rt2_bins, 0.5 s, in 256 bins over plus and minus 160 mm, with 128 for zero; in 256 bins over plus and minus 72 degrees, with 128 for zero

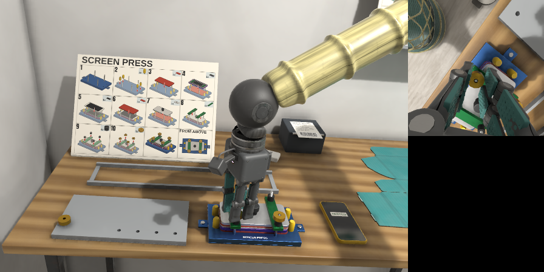R 607 -115 87, 0 1 -100, 99 -14 0, 21. Base. Camera 172 249 533, 76 -47 -46, -49 -87 7

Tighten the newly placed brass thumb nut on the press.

0 128 128 128 128 128 28 228 128 128 128
